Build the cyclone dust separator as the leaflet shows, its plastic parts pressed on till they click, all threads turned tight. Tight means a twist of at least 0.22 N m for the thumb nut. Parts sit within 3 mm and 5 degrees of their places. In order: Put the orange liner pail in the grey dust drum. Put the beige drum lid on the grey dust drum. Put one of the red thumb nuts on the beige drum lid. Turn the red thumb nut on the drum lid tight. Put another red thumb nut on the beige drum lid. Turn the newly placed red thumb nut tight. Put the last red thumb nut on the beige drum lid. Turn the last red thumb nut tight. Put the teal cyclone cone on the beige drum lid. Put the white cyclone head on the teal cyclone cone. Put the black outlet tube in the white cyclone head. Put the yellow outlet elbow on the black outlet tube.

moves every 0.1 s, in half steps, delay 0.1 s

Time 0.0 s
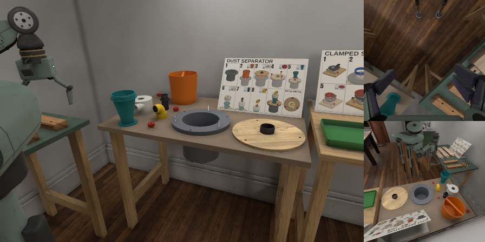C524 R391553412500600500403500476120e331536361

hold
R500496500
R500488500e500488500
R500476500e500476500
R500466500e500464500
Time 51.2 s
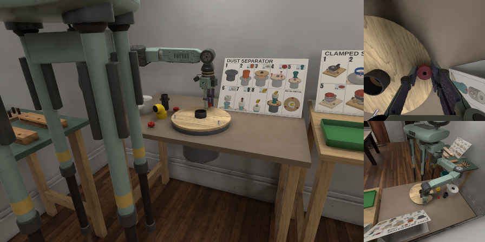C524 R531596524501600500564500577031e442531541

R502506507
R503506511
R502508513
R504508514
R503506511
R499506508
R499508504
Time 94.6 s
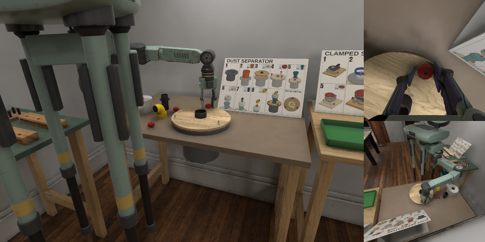C524 R531597523501600500599499515038e442529540

hold
hold
hold
hold
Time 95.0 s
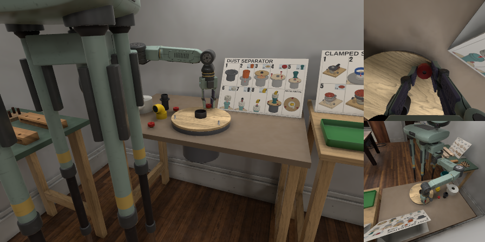C524 R531597523501600500599499514031e442529540

hold
hold
R496500501499522502500
R496500501499544502500
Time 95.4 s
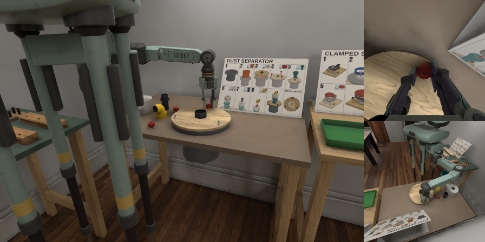C524 R531597523501600500599499513031e442529540

R496500499500552500500
R496500499500550500500
R496500499500552500500
R496500499500552500500
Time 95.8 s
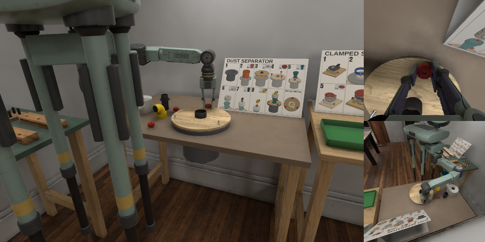C524 R531597523501600500597499476031e442530540

R496500499502552501500
R498500499502554501500
R498500499500554500500
R498500499500552500500
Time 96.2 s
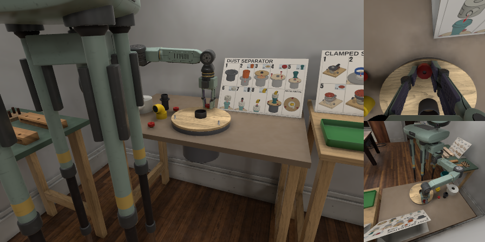C524 R531597523501600500580499441031e442531540

R498500499500552500500
R498500499502550501500
R498500499502540501500
R500500500500494500500
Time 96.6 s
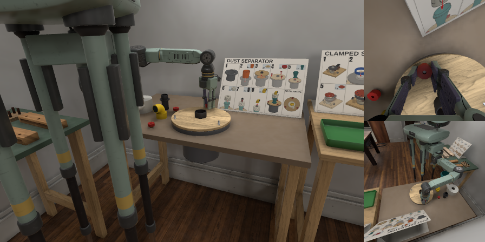C524 R531597523501600500553499415031e441532541

hold
hold
hold
hold
R500500500500508500500
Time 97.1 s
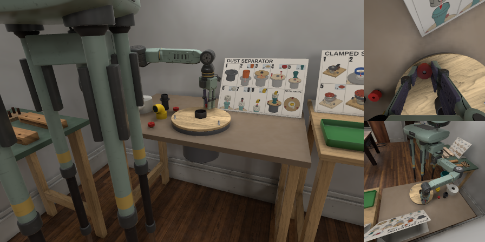C524 R531597523501600500560499420031e441532540

R500500500500518500500
R500500500500522500500
R500500500500522500500
hold
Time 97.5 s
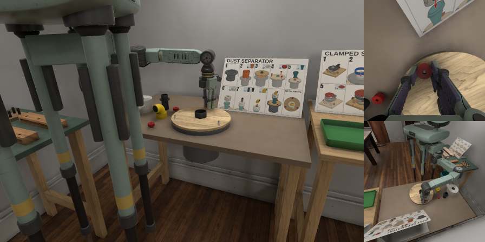C524 R531597523501600500551499414031e441532541

R500500500500506500500
hold
hold
R500500500500502500517
hold
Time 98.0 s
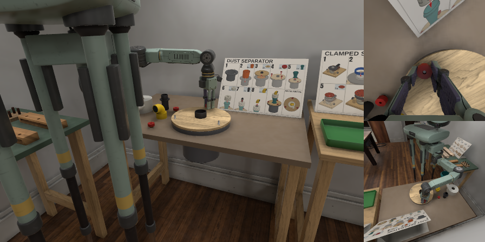C524 R531597523501600500548499412031e442532541

hold
hold
hold
hold
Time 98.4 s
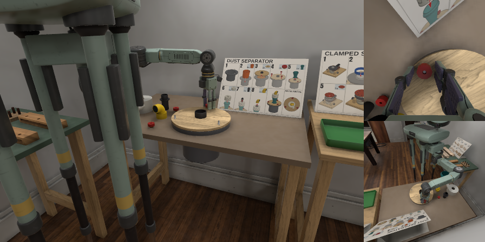C524 R531597523501600500547499412048e442532541

R500492500
R500476500
R497458501500488500500
R495444503500466500500
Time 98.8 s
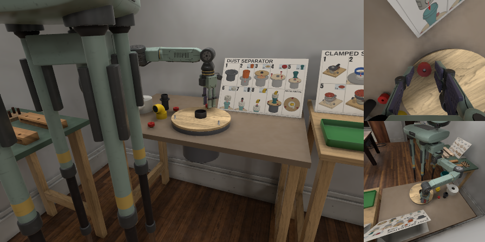C524 R531592523501600500550499413048e441530540

R479454508500446500500
R455476517499432502500
R433496525497424501500
R426504527497422501500
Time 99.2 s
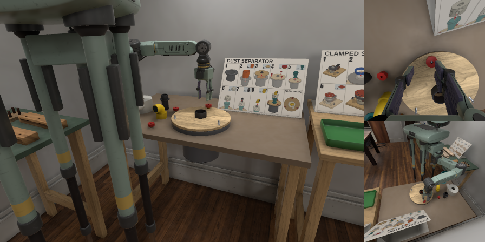C524 R522585527501600500584499446048e432524541

R424506528499422502500
R424506528499424502500
R426506527499424502500e425492497
R424506528499420502500
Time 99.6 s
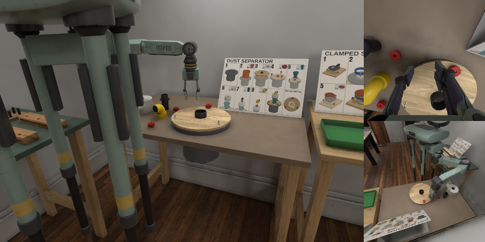C524 R505587533501600500600499502048e415521541

R424504526497422501500
R429504526497428501500
R441514521499440502500
R457530516499456502500
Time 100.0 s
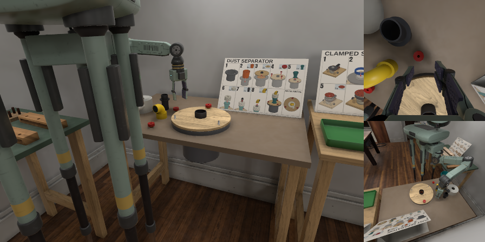C524 R490588538501600499584500554048e400518538

R477536507499476502500
R492532504
R498520499
R500508500
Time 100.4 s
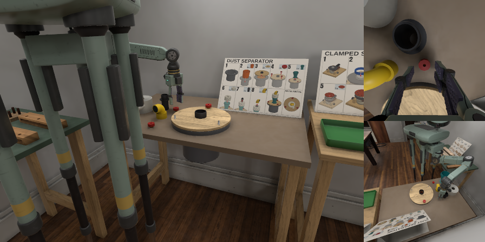C524 R487595539500600499578501562048e398520538

hold
hold
hold
R502512501503496499500
R502524501503492499500
